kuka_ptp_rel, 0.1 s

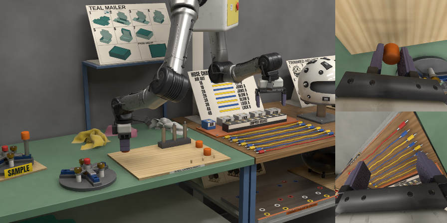R joints -3 -2 -139 106 3 -110 35, -253 0 222, -4 -4 -100, 96 26 -5, 94. L joints -4 38 -38 98 28 -72 -118, 295 279 74, 0 0 -100, -42 91 0, 30. Torso joints 604. Base. Camera -420 1914 672, 30 -92 -25, -95 -30 -2

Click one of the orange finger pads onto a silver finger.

L: PTP_REL {A1 -0.97, A2 -1.42, A3 -0.54, A4 4.12, A5 -2.33, A6 -3.78, A7 2.43}
L: GRIP(0.0)
